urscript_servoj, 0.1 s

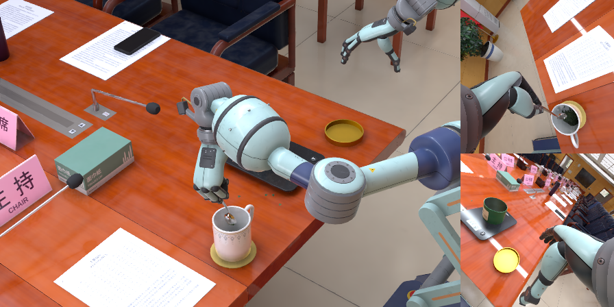R joints 100 40 -88 129 -115 82 -104, 465 -73 965, -1 -1 -100, 97 26 -1, 96, tips 15 -21 117, 21 115 119, 4 116 120, -13 115 117. L joints 108 73 -98 86 80 -116 110, 459 541 972, -10 -34 -94, 28 -91 30, 0, tips 15 -41 124, 16 -53 125, 7 -45 63, -10 -43 55. Torso joints 315. Camera -331 1417 2041, 51 -59 -63, -78 -62 -5
servoj([1.7417, 0.7019, -1.5438, 2.2506, -2.0116, 1.4288, -1.8118]) # right
rq_move(0) # right
set_thumb([0.015, -0.021, 0.117]) # right
set_index([0.021, 0.115, 0.119]) # right
set_middle([0.004, 0.116, 0.120]) # right
set_ring([-0.013, 0.115, 0.117]) # right
servoj([1.8797, 1.2671, -1.7059, 1.4954, 1.4035, -2.0258, 1.9276]) # left
rq_move(255) # left
set_thumb([0.015, -0.041, 0.124]) # left
set_index([0.016, -0.053, 0.125]) # left
set_middle([0.007, -0.045, 0.063]) # left
set_ring([-0.010, -0.043, 0.055]) # left
set_torso([0.315])

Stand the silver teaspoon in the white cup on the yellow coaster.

set_thumb([0.015, -0.022, 0.118]) # right
set_index([0.021, 0.116, 0.119]) # right
servoj([1.9990, 1.2125, -1.8936, 1.5875, 1.3605, -2.0301, 2.0104]) # left
rq_move(254) # left
set_thumb([0.017, -0.052, 0.120]) # left
set_index([0.019, -0.041, 0.120]) # left
set_ring([-0.010, -0.043, 0.056]) # left
